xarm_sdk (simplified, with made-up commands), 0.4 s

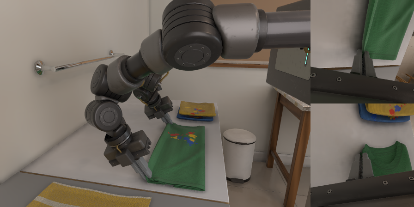R 498 -221 23, -44 -42 -79, -89 10 45, 4. L 545 175 23, -46 -19 -87, -89 11 45, 4. Camera 471 714 384, 9 -95 -29, -100 -9 1
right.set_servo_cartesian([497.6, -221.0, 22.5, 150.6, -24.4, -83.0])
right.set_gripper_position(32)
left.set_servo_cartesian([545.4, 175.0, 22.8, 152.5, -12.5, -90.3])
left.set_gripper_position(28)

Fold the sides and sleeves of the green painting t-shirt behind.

right.set_servo_cartesian([500.3, -221.7, 23.0, 150.6, -24.4, -83.5])
right.set_gripper_position(22)
left.set_servo_cartesian([548.6, 175.2, 23.6, 152.5, -12.4, -90.3])
left.set_gripper_position(22)
